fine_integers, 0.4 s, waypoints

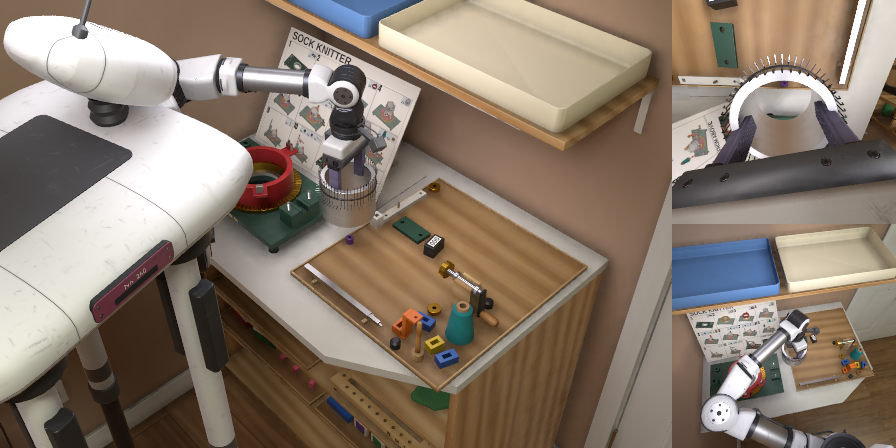R 649 -85 175, 0 0 -100, -100 0 0, 76. Base. Camera -428 -785 1179, 62 42 -66, 55 -84 -2
64863,-8504,17493,22211,-22173,-51,7604,0,0,0

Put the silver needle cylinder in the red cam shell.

62929,1286,20309,22195,-22152,-75,7971,-4,-2,0
